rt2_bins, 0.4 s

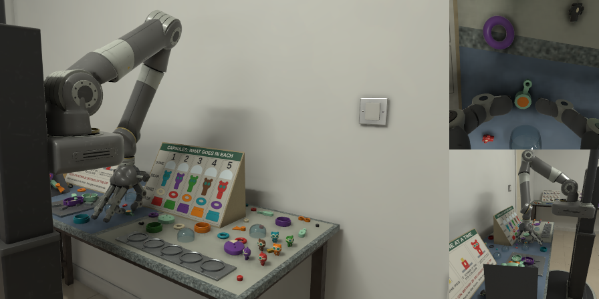R 340 200 13, 0 0 -100, -98 -19 0, 31, tips 0 -28 158, 30 124 157, 0 26 160, -30 124 157. Base. Camera -376 -929 441, 73 67 -15, 67 -74 1

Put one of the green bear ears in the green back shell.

0 128 128 128 128 128 128 227 128 131 128 128 128 128 128 123 128 128 128 128 128 128 128
